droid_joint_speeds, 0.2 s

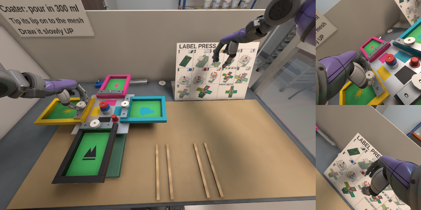R joints 143 58 -111 86 94 -54 14, 618 -304 229, 0 0 -100, 97 25 0, 39, tips 15 20 124, 24 73 125, 6 74 125, -10 40 66. L joints 143 84 -115 128 68 -57 40, 459 289 153, -1 0 -100, -98 19 1, 22, tips 16 -29 124, 24 -66 125, 6 -66 125, -10 -40 61. Torso joints 389. Base. Head -3 50. Camera 177 -3 464, 65 -3 -76, -4 -100 0

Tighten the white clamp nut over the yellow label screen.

[0.00, 0.00, 0.00, 0.01, 0.00, 0.00, 0.01, 0.59, 0.000, 0.000, 0.000, 0.000, 0.000, 0.000, 0.000, 0.000, 0.000, 0.000, 0.000, 0.000, -0.13, 0.01, 0.13, -0.60, 1.62, 0.38, -2.79, 0.93, -0.004, 0.013, 0.005, 0.001, -0.007, 0.002, 0.000, -0.005, 0.005, 0.000, -0.005, -0.014, 0.000, 0.000, 0.000, 0.00, 0.00, 0.00]
